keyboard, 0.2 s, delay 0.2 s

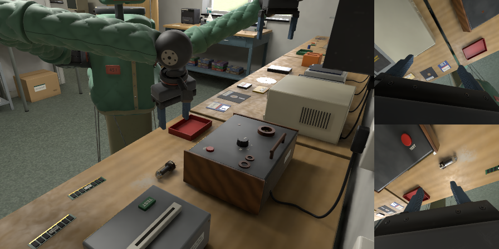R -29 330 675, 0 97 23, -81 14 -58, 66. L 318 147 999, 0 100 0, -98 0 -19, 110. Camera 1365, 1 46 89, 100 -2 0

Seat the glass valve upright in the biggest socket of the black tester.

R> a8 f6 s6 i5 e7 j1
